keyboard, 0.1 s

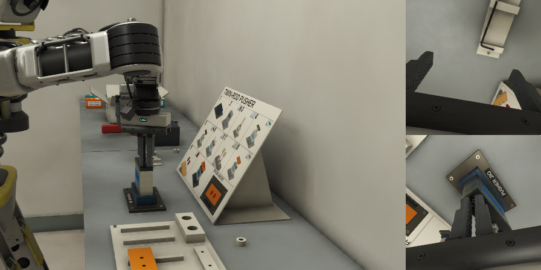R -128 320 1101, 0 100 0, -99 0 17, 7. L -197 294 1461, 0 100 0, 97 0 26, 110. Base. Camera 436, 1 22 98, 100 -3 0

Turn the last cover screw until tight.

R> z10
